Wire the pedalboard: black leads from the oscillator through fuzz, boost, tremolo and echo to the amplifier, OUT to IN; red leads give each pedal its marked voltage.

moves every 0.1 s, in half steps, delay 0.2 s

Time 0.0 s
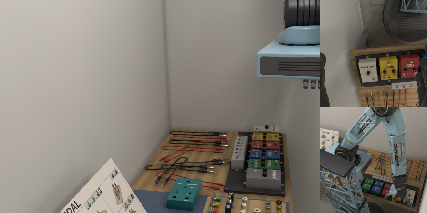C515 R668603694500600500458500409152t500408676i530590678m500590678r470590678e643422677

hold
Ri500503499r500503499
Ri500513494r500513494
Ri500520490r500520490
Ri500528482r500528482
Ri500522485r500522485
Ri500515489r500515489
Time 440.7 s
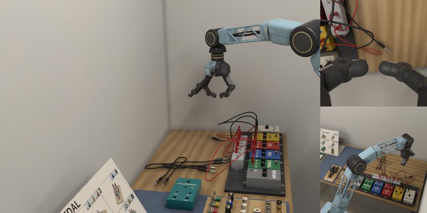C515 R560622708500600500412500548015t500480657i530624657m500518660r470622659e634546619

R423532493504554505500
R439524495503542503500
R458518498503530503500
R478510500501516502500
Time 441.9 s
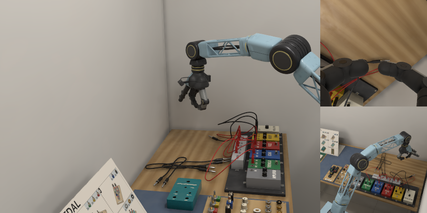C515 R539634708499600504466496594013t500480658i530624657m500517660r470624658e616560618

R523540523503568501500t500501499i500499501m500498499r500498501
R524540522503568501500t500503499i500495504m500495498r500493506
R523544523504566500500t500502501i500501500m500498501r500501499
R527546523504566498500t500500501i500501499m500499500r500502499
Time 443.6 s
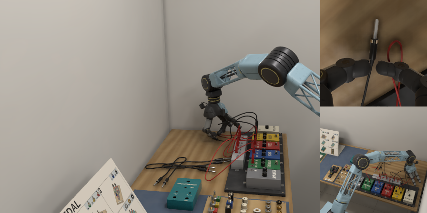C515 R562673721507600504583492556006t500484658i530622660m500514660r470625657e606571618

R498508501i500503497
R499512503502500499500
R501512502
R500510500i500503497
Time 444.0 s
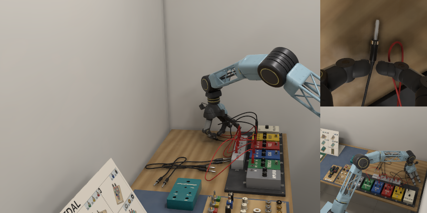C515 R562675721507600505583491556006t500484658i530621661m500514660r470625657e605571618

R500510500
R502512499
R502512499i500503497
R500510500
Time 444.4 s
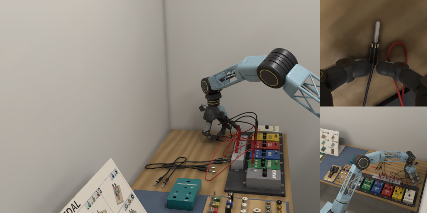C515 R562677721508600505583491556006t500484658i530619662m500514660r470625657e605572619

R500512500i500503497
R500510500i500503497
hold
R500500500
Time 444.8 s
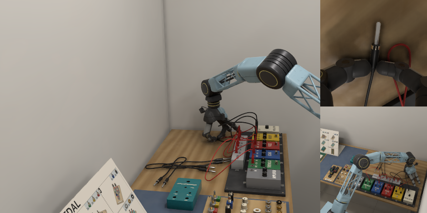C515 R562679721508600505583491556007t500484657i530617664m500514660r470625657e604573619

hold
Ri500506495
hold
hold
Ri500505496
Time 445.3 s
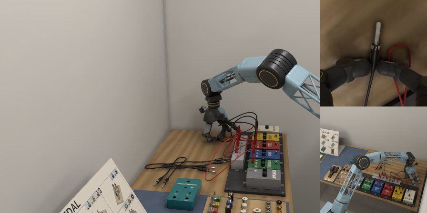C515 R562679721508600505583491556007t500484658i530616665m500514660r470625657e604573619

R500500500t500499501i500505496
R502496499i500505496
Rt500502499i500504497m500497499r500499501
Rt500503498i500499500m500495498r500495505
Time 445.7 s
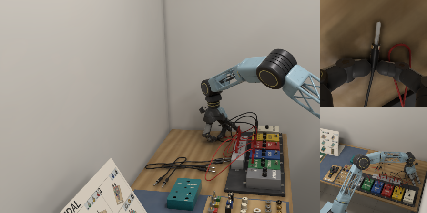C515 R562679721508600505583491556007t500484658i530620661m500514660r470625657e604573619

Rt500504498i500497503r500493506
Ri500496503r500493506
Ri500498501m500496498
Rr500495504
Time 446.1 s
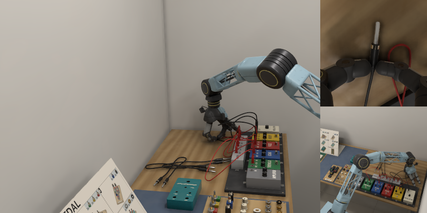C515 R562679721508600505583491556005t500484658i530619662m500513660r470621660e604573619

R500496500i500495504
R500490500i500494505
R499480498
R502468499t500503498i500498501m500495497
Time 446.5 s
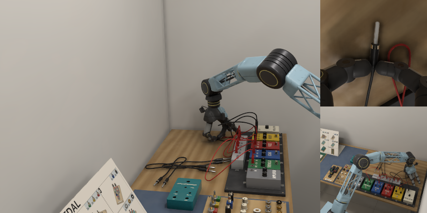C515 R562678721508600505583491556005t500485658i530617663m500513660r470616664e604573619

R502470499t500504498m500494497r500498501
R500484500i500499500r500497502
Rt500505498i500494503m500493497r500495503
Ri500492505m500492496r500493504
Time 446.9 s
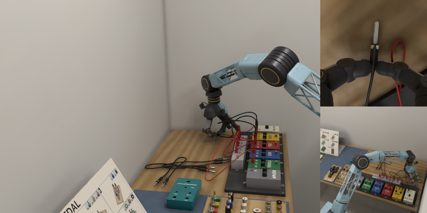C515 R562673721508600505583491556005t500485658i530612667m500513659r470613666e606570618

Rt500505497i500492505m500491495r500493504
R500506500t500506497i500492505r500492505
R500518500i500492504r500492505
R500526500
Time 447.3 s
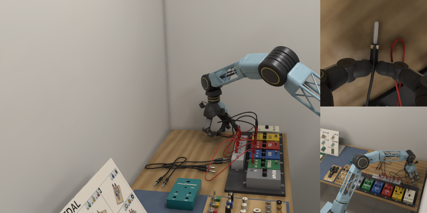C515 R562673721508600505583491556004t500485658i530605671m500513660r470606670e606570618

R500524500
R500516500t500503499i500500501m500495498r500500499
Rt500499500i500503499m500499500r500501499
R503508501499500503500m500501500
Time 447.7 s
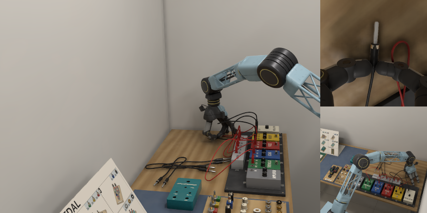C515 R562677721508600505583490556004t500485658i530597675m500513660r470600674e605572618

hold
Rt500499500m500501500
hold
hold
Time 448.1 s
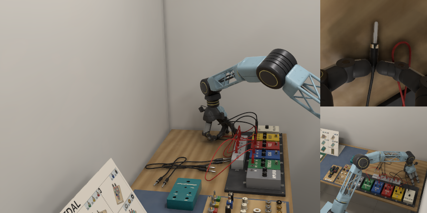C515 R562677721509599506583489555007t500484658i530600674m500514660r470602673e604573618

Rr500499501
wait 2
R502504499501500502500
R501502497502500499500r500499501
R501500497502500499500
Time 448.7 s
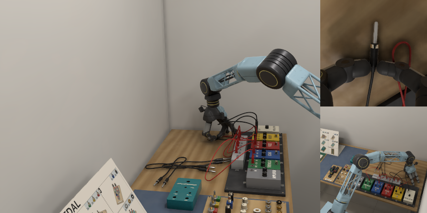C515 R562677721509599506583489555007t500484658i530600674m500514660r470602673e604573618

hold
hold
Rr500502499
Rt500502500i500525483m500498500r500524483
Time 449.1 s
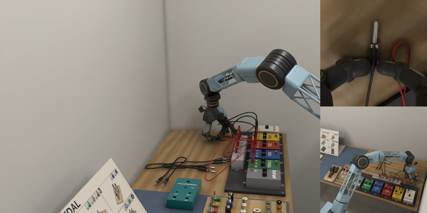C515 R562677720510599508582487555007t500484658i530600674m500514660r470601674e603573617

Rt500505500m500495500
Rm500495500
Rt500501499m500498499
Rt500503497i500499500m500494496r500500499
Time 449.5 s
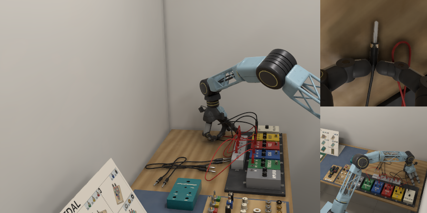C515 R562678720510599507582487555006t500485658i530617663m500513661r470617663e604573617

Rt500506496i500494505m500490494r500495504
Rt500507496i500493506m500488494r500493506
Ri500492506r500492506
Ri500492506r500492506
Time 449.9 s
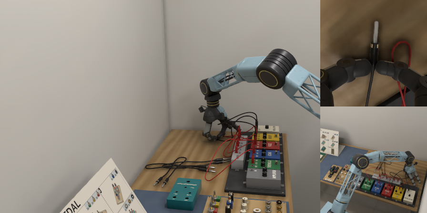C515 R562678720510599507582488555005t500485658i530622659m500513661r470622659e604572617

Ri500492506r500492506
Ri500492505r500492505
R500494500i500492505r500492505
R502486499i500492505r500492505
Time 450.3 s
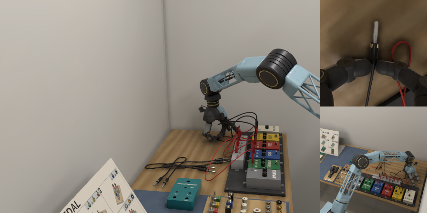C515 R562678720510599507582488555005t500485659i530612667m500513661r470613666e604572617

R502474499i500492505r500492505
R500468500i500492504r500492504
R500476500
hold
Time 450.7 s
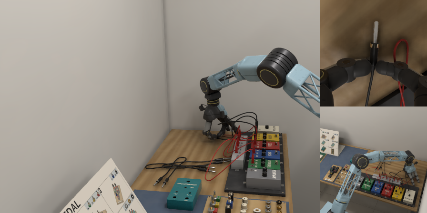C515 R562675720510599507582488555005t500485659i530603673m500513661r470603672e604571617

Ri500497501r500496502
hold
hold
hold
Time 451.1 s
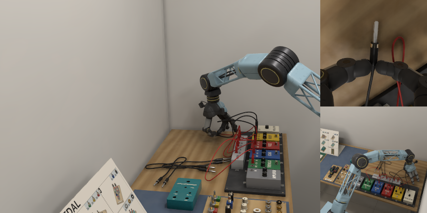C515 R562672720510599507582488555005t500485659i530597675m500513661r470597675e605570616

hold
hold
hold
R483490501498488501500
